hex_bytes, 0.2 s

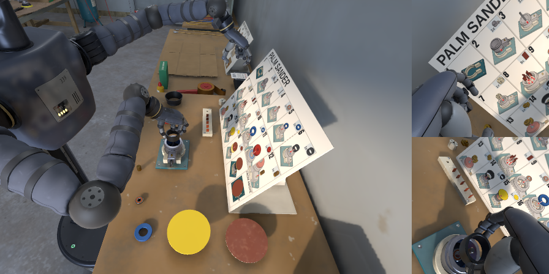R -92 544 565, 2 100 -3, 88 0 47, 46, tips 15 15 124, 24 76 126, 6 76 126, -10 42 56, -22 42 51. L 150 383 837, 0 100 0, -98 0 20, 38, tips 15 -10 114, 15 -83 115, 6 -43 74, -10 -41 66, -21 -39 60. Base. Camera 656, 4 70 71, 100 -6 0

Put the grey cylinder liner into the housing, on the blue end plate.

80C80189D7F378D801ADB8008008008008008008008008008008008008008008008008008008008008009B7800800800800800800800800800800800800800800800800800800
